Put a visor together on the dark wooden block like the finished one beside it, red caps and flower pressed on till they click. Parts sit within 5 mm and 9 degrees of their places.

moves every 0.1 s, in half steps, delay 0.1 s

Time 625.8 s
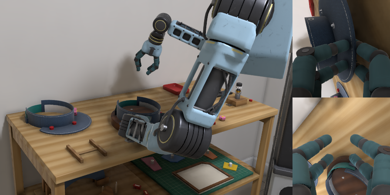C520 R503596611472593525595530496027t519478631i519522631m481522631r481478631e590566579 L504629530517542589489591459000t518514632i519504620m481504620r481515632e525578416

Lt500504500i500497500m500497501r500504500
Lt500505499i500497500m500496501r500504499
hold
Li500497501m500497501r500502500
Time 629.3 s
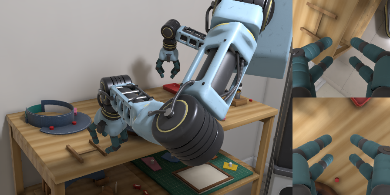C520 R530605626503595532600500492027t519478631i519522631m481522631r481478631e596568576 L476613470483589543585536460027t518522631i519479631m481478631r481522631e521558378

L446478392478410500500
L452480400482418502500
L461484418486432504500
L472488439490450507500
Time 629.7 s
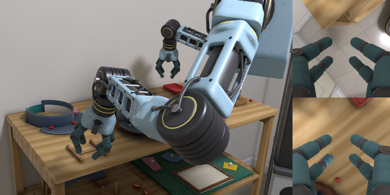C520 R530604626503595532600500492027t519478631i519522631m481522631r481478631e596568576 L467610453469593521595531500027t518522631i519479631m481478631r481522631e523556375

L485494462493468504500
hold
hold
L499500496
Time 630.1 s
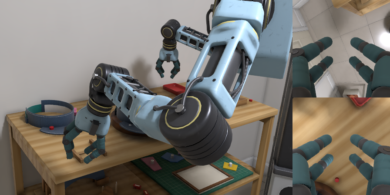C520 R530604626503595532600500492027t519478631i519522631m481522631r481478631e596568576 L463608445464593510592534519027t518522631i519479631m481478631r481522631e524555375

hold
hold
hold
hold
R503500501 L503500501
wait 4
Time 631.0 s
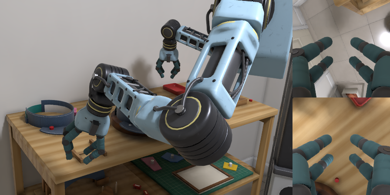C520 R530605627503595532600500492027t519478631i519522631m481522631r481478631e596568576 L463608445463593509592534520027t518522631i519479631m481478631r481522631e524556375

B500498493
B500495481
B500492467
B500489455
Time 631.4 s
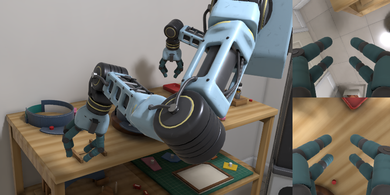C520 R536604629504594533599500489027t519478631i519522631m481522631r481478631e599568577 L462608450464593511592534517027t518522631i519479631m481478631r481522631e522556377

B500486444
B500484435
B499483429
B499482425
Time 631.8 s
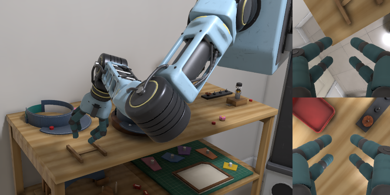C520 R565605641509595531596500472027t519478631i519522631m481522631r481478631e617568579 L462608478466593516594534501027t518522631i519479631m481478631r481522631e509556393

B499481423
B500482424
B500483429
B500484435
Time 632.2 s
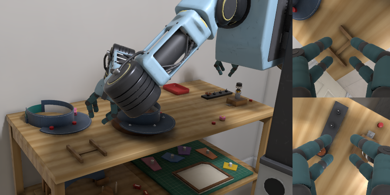C520 R607605649516595528587500451027t519478631i519522631m481522631r481478631e643568576 L470608512471593523592534480027t518522631i519479631m481478631r481522631e497556419

B499486443
R501498497 B499489454
B500492467
B500495480
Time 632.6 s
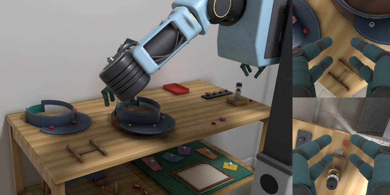C520 R637605648520595525579500438027t519478631i519522631m481522631r481478631e662568570 L480608534475593528587534466027t518522631i519479631m481478631r481522631e491556441

hold
hold
hold
hold
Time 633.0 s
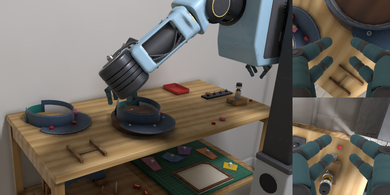C520 R640605647521595525577500436027t519478631i519522631m481522631r481478631e666568568 L481608537475593528587534464027t518522631i519479631m481478631r481522631e490556445

hold
R500520500
R497544499
R493574497
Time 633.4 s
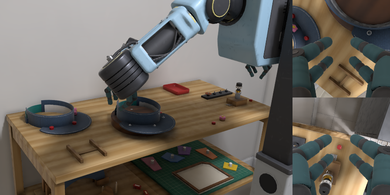C520 R640606648521595525577500436027t519478631i519522631m481522631r481478631e666568568 L481608537475593528587534464027t518522631i519479631m481478631r481522631e490556445

R493592497500498500500e469528477
R491606497
R491608497
R491594497
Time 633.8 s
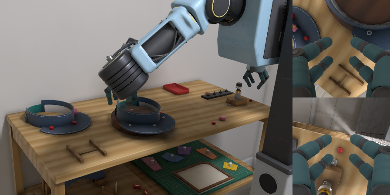C520 R639620648521595525577500437027t519478631i519522631m481522631r481478631e662571565 L481608537475593528587534464027t518522631i519479631m481478631r481522631e490556445

R495574496
R498546497
hold
hold
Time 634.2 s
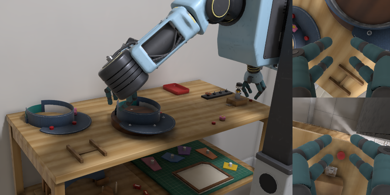C520 R638632647521595525578500437027t519478631i519522631m481522631r481478631e658574564 L481608537475593528587534464027t518522631i519479631m481478631r481522631e490556445

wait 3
R500500500
R500502500
R499504498
R499506498
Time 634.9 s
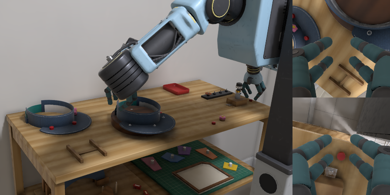C520 R638633647521595525578500437027t519478631i519522631m481522631r481478631e658574564 L481608537475593528587534464027t518522631i519479631m481478631r481522631e490556445

R501508497
R502508499
R502510499
R502510499
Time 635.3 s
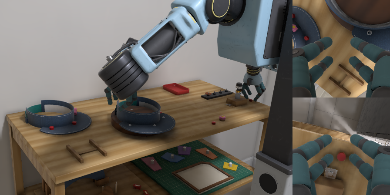C520 R638634647521595525578500437027t519478631i519522631m481522631r481478631e657574564 L481608537475593528587534464027t518522631i519479631m481478631r481522631e490556445

R502510499
R502498499
hold
Rm500501500
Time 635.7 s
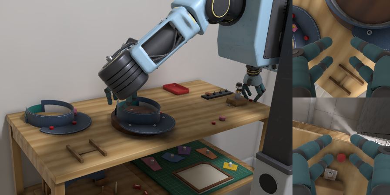C520 R638635647520595525578500437027t519478631i519522631m481521631r481478631e657574564 L481608537475593529587534464027t518522631i519479631m481478631r481522631e490556445

hold
hold
hold
R501496497
R499496498
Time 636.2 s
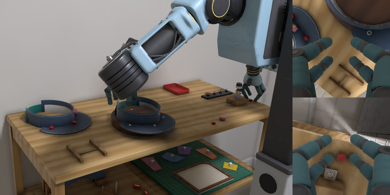C520 R638634647520595525578500437027t519478631i519522631m481522631r481478631e657574564 L481608537475593528587534464027t518522631i519479631m481478631r481522631e490556445

hold
hold
R502496499
hold
R502498499t500482500i500514501m500490500r500510500
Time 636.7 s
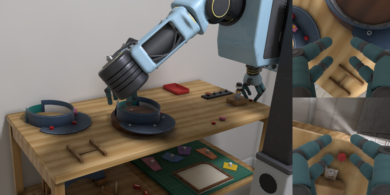C520 R638634647521595525578500437027t519478631i519522631m481522631r481478631e657574564 L481608537475593528587534464027t518522631i519479631m481478631r481522631e490556445

Rt500467500i500518501m500483494r500517494
Ri500518501m500483494r500517494
Rt500472497i500518500m500484493r500516493
Rt500475494i500518499m500485492r500515492
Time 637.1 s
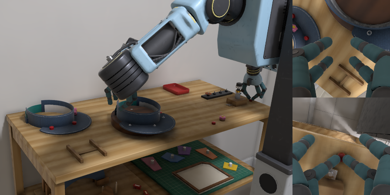C520 R638634648521595525578500437073t519448632i519538632m481508627r481492627e657574564 L481608537475593528587534464027t518522631i519479631m481478631r481522631e490556445

Rt500478493i500518497m500485491r500515491
Rt500482493i500518496
Rt500486493i500518495
Rt500488494i500514496
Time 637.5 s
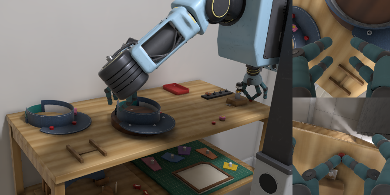C520 R638634648521595525578500437112t519422624i519558630m481508627r481492627e657574564 L481608537475593528587534464027t518522631i519479631m481478631r481522631e490556445

Rt500491495i500510497m500485492
hold
hold
R501476497 L487500487498500501500
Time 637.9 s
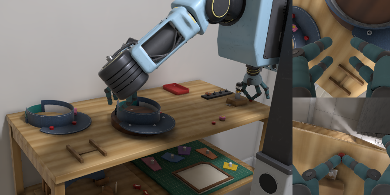C520 R638634648521595525578500437112t519412618i519569627m481508627r481492627e657574564 L481608537475593528587534464027t518522631i519479631m481478631r481522631e490556445

R501450497 L468500473497500502500
R502420499 L443500456494498506500
R501400497 L428500444493498507500
R501388497e519486514 L429500446493498507500
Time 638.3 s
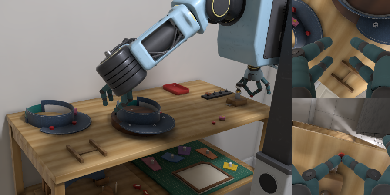C520 R638626648520595525578500437112t519411618i519570626m481508627r481492627e658574564 L476608533474593527586535463027t518522631i519479631m481478631r481522631e489553443

R498384494500498500500e518484520 L444500455494498506500
R483386485497488499500e516484521 L465498472
R463398469493476500500
R428428442486458500500
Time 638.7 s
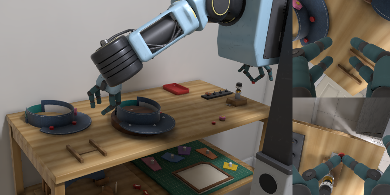C520 R637608646520595526579500439112t519411618i519570626m481508627r481492627e661572566 L467609527471593524586536463027t518522631i519479631m481478631r481522631e487546438

R398460416480440499500
R374486398478426500500e489506498 L501500497
R363498389479420501500e486508497 L501500497
R359504386481416503500e480508499
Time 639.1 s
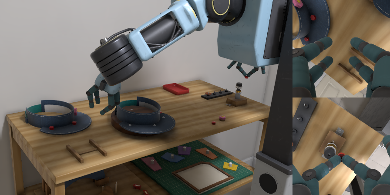C520 R621602635513597522594495467112t519411618i519570626m481508627r481492627e661572566 L466609527471593524586536463027t518522631i519479631m481478631r481522631e487545438

R361508385482416505500e471510500
R359510386484414505500e463512502
R359510386487414506500e456512505
R358512385488414508500e449514507
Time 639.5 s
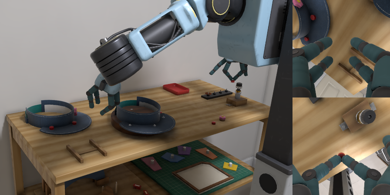C520 R599603618503598517599495512112t519411618i519570626m481508627r481492627e657573566 L466609527471593523586536463027t518522631i519479631m481478631r481522631e487545438

R358510385489414509500e443512508
R358510385492414510500
R358510385496414512500
R358510385497414514500
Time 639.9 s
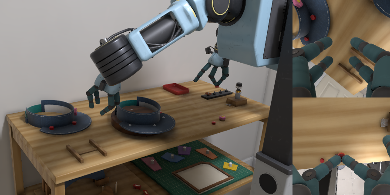C520 R576605600493599512584500555112t519411618i519570626m481508627r481492627e649575568 L466609527471593523586536463027t518522631i519479631m481478631r481522631e487545438

R358508385500414514500
R359508386503414515500
R359508386505414518500e416498502
R361510385508416519500e413494499
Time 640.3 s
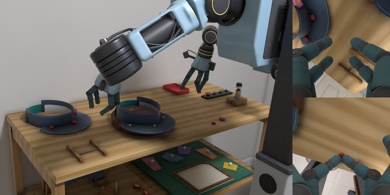C520 R553606583483598506551504586112t519411618i519570626m481508627r481492627e636576568 L466609527471593524586536463027t518522631i519479631m481478631r481522631e487545438

R362512387509416521500e411490496
R370520392510422520500e414488492
R382530403510430520500
R415550431507450514500
